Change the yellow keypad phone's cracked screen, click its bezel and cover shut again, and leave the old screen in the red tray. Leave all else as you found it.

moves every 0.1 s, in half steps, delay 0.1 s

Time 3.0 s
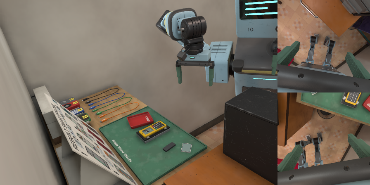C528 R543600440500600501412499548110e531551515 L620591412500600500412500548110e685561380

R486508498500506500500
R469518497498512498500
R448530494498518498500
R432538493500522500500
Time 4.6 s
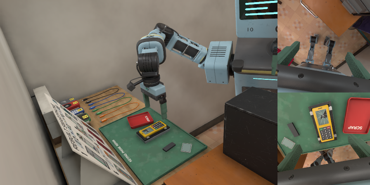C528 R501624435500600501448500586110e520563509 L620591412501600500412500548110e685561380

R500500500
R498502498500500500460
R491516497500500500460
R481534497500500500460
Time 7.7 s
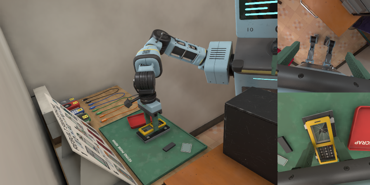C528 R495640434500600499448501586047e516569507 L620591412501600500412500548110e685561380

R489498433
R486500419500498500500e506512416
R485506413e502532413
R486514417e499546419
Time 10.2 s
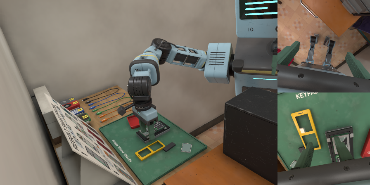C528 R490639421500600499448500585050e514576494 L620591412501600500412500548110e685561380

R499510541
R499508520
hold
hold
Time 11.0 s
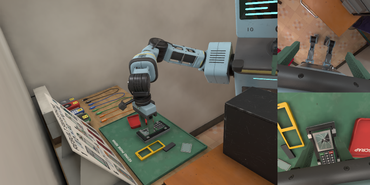C528 R490642431500600500448500585050e512578504 L620591412501600500412500548110e685561380

R498510498
R500506500
hold
hold
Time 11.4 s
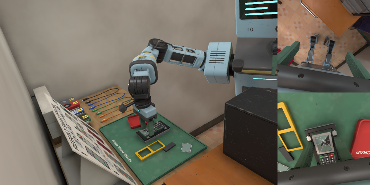C528 R490644431500600500448500585050e512579504 L620591412501600500412500548110e685561380

R500498500500500500479
hold
hold
hold
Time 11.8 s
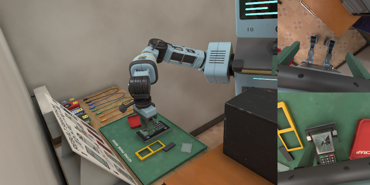C528 R490644431500600500448500585040e512579504 L620591412501600500412500548110e685561380

hold
R498494500
R498486500
R500476500
R498476498
R481484483
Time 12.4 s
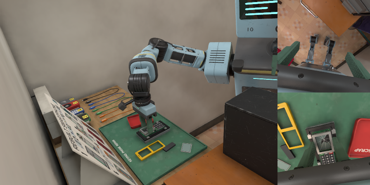C528 R490640431500600500448500585040e512578504 L620591412501600500412500548110e685561380

R460490468
R441500453
R432508446
R443530453
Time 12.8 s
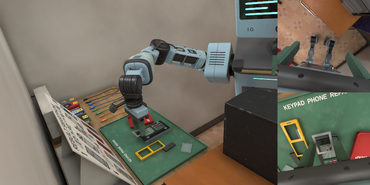C528 R480639423500600500448500585040e513578495 L620591412501600500412500548110e685561380

R462550468
R481550485
R493536495
R498518500
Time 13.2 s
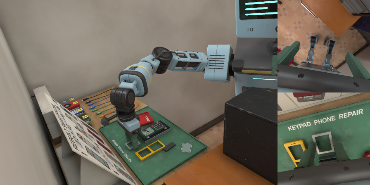C528 R473648418500600500448500585040e514584483 L620591412501600500412500548110e685561380

hold
R500504502
hold
R500504502500500500510
R500504502500500500509
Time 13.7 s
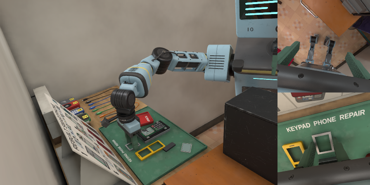C528 R473649418500600500448500585040e514585483 L620591412501600500412500548110e685561380

hold
hold
R498502502
R498494502
R500482502500500498495
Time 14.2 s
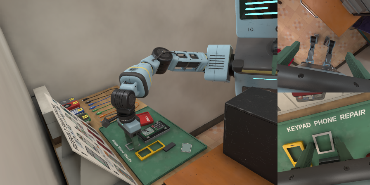C528 R473649418500600500448500585049e514585483 L620591412501600500412500548110e685561380

R505464503
R512454508500500500500
R531460525
R552474542
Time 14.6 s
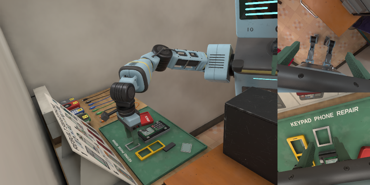C528 R475641419500600500448500585044e514582484 L620591412501600500412500548110e685561380

R561488549
R559498547
R544506535
R528510524
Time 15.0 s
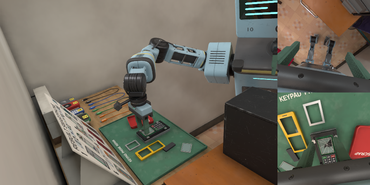C528 R487639429500600499448500585044e513577500 L620591412501600500412500548110e685561380

R514508512
hold
hold
hold
R500508498
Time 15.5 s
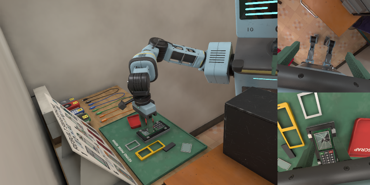C528 R490640431500600500448500585044e512578504 L620591412501600500412500548110e685561380

R500518498
R498518500
R498512500
hold
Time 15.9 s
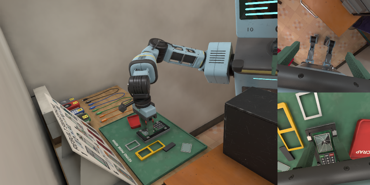C528 R489643431500600500448500585044e512578504 L620591412501600500412500548110e685561380

hold
R500500500500500500497
hold
R500500500500500500497
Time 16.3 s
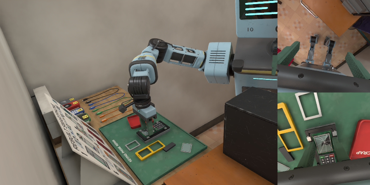C528 R489644431500600500448500585041e512579504 L620591412501600500412500548110e685561380

hold
R500500500500500500497
hold
R500500500500500500497
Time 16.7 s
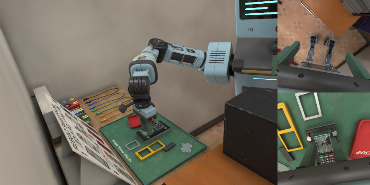C528 R489644431500600500448500585035e512579504 L620591412501600500412500548110e685561380

hold
hold
R500492500
R499482504
R494476523
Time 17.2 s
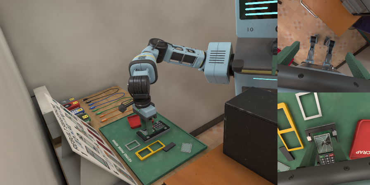C528 R489643431500600500448500585035e512579504 L620591412501600500412500548110e685561380

R488478547
R478486575
R473494592
R472502598
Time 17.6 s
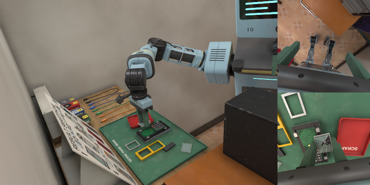C528 R486639443500600499448501585035e512580513 L620591412500600500412500548110e685561380

R475508591
R482520564
R490528536
R494520515
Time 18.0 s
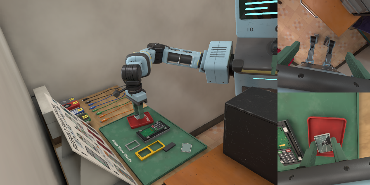C528 R482641459500600499448501585035e511589529 L620591412501600500412500548110e685561380

R499506504502500502500
hold
hold
R500514500
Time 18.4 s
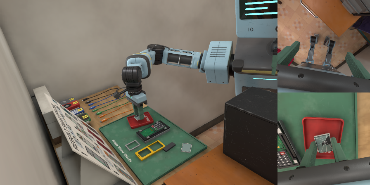C528 R481643460500600500448500585035e511591531 L620591412501600500412500548110e685561380

R500528500
R500526500
R498514500500500500509
hold
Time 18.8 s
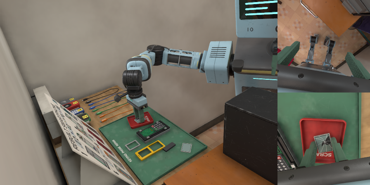C528 R481647460500600500448500585035e511592531 L620591412501600500412500548110e685561380

R500502500
hold
R500498500
R500490500
R502478498
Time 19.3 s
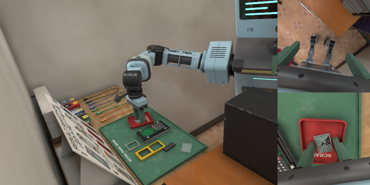C528 R481648460500600500448500585044e511593531 L620591412501600500412500548110e685561380

R509462490500498500500
R519456479500492500500
R537466455500484500500
R554484432500476500500e500462453
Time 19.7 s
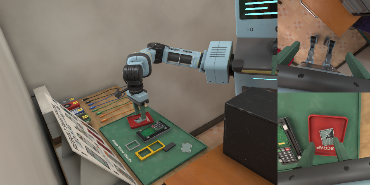C528 R484640457500600500444500583044e512589529 L620591412501600500412500548110e685561380

R562496421500472500500e500464441
R564500420500472498500
R566500420500472498500
R566500420498472500500
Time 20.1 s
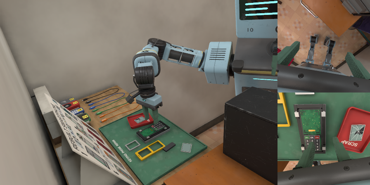C528 R497639440500600500429500570044e512581517 L620591412501600500412500548110e685561380

R566500420498472500500
R566500420500472500500
R564500420500472500500
R564500422498472498500
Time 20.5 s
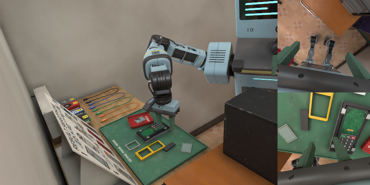C528 R511639423500600501416499554044e514574501 L620591412501600500412500548110e685561380

R561504427498474498500
R554508432500476500500
R538518451500482500500e506516450
R522524472498490500500e493530471
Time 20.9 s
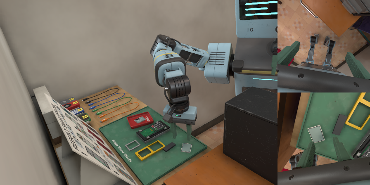C528 R523640408500600500407500537044e519571485 L620591412501600500412500548110e685561380

R507518491e492522489
hold
R500500500500500500500
R500500500
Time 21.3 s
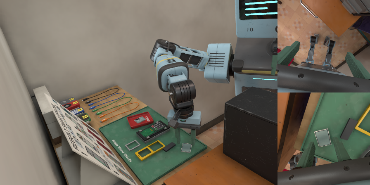C528 R525643406500600500406500535044e518575482 L620591412501600500412500548110e685561380

R500502502
R501510504
R501518506500498500500
R501522504
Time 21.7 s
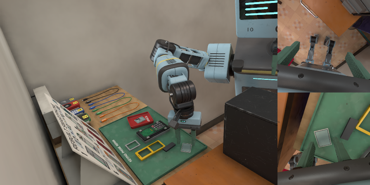C528 R525644406500600500406500535044e518575482 L620591412501600500412500548110e685561380

R500520502
R500516500
R500510500500500500497
R500506500
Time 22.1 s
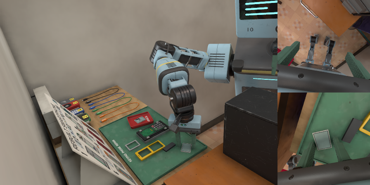C528 R525648407500600500406500534044e517577481 L620591412501600500412500548110e685561380

R500502500500500500497
hold
R500500500500500500497
hold
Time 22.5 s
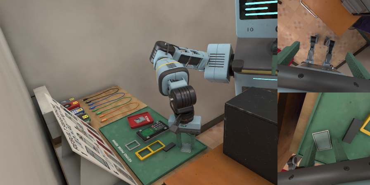C528 R525649407500600500406500534035e517577481 L620591412501600500412500548110e685561380

R500500500500500500497
hold
R500498500
R500490500
R500480500
R496466503500504500500
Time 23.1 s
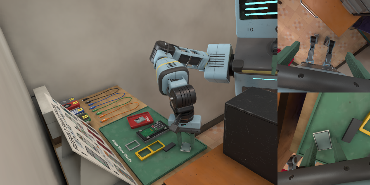C528 R525647407500600500406500534035e517577481 L620591412501600500412500548110e685561380

R487456508500510500500
R466462526500522500500
R442476542500532500500
R428490553500538500500
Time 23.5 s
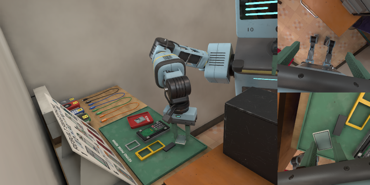C528 R520640410500600500410500544035e517574485 L620591412500600500412500548110e685561380

R424496555500542500500
R422500556500542500500
R424500555500542500500
R430500552500540500500
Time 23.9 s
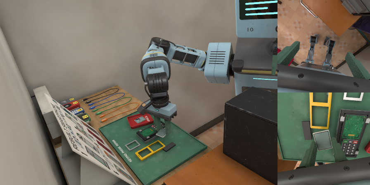C528 R504639422500600500428500569035e514576497 L620591412500600500412500548110e685561380

R437504547502536500500
R453510534502526500500
R469514521500518500500
R486510511
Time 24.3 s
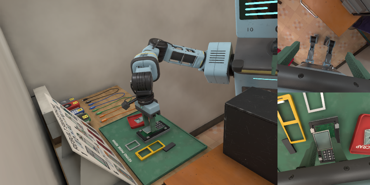C528 R492640431501600500446500584035e512578505 L620591412501600500412500548110e685561380

R494502503500502502500e496508503
hold
hold
R502506500
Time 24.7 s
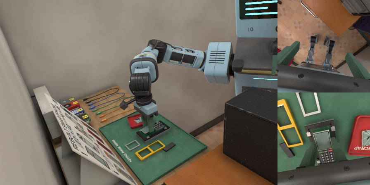C528 R491641432500600500448500585035e511580506 L620591412501600500412500548110e685561380

R502512498500498500500
R500512498
R500508500
R500508500
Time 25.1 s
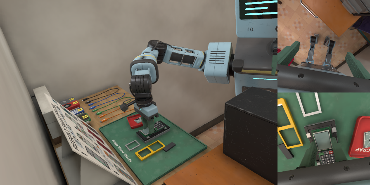C528 R491643431500600500447500585035e511581505 L620591412501600500412500548110e685561380

R500508500
hold
hold
R500502500500500500509
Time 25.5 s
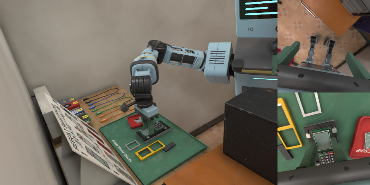C528 R491644432500600500447500585035e511581505 L620591412501600500412500548110e685561380

hold
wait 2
R500496500
R500486502
R493478495500500500507
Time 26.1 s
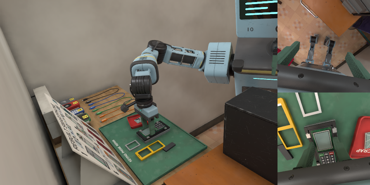C528 R491644431500600500447500585043e511581505 L620591412501600500412500548110e685561380

R479476483
R462482468
R446492456
R439500451500502500500
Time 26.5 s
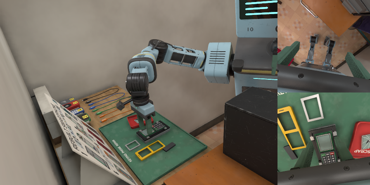C528 R488639429500600500447500585051e512579501 L620591412501600500412500548110e685561380

R439508453
R451514464
R470522479
R486520490
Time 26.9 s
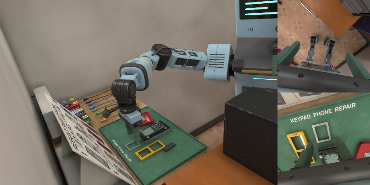C528 R476640420500600501448500585051e514582485 L620591412501600500412500548110e685561380

R495512497
R498502498498500500500
hold
R500500500
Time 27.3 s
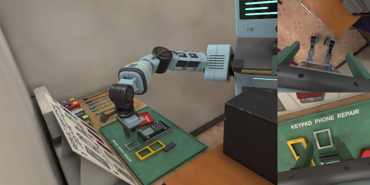C528 R473643418500600500448500585051e514584483 L620591412501600500412500548110e685561380

R500506500
R500514500
R500520500
R500522500
